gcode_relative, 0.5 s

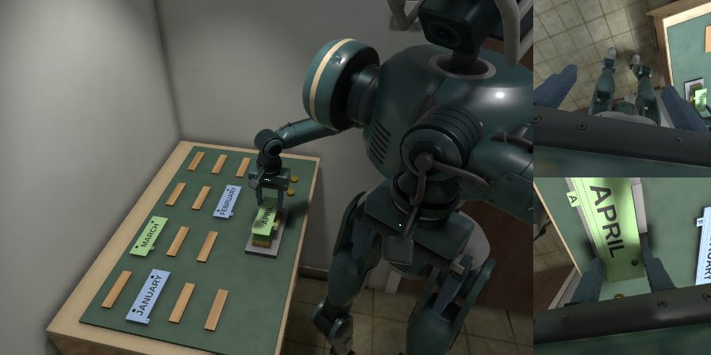R 92 -383 88, 0 1 -100, 52 -85 -1, 49. L 339 98 438, 0 0 -100, 0 -100 0, 110. Base. Camera 678 199 862, -54 -55 -64, -70 71 -2

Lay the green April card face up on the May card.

T1 G91 G1 X-0.5 Y0.5 Z-21.3 A0.0 B0.0 C0.0 S42.6
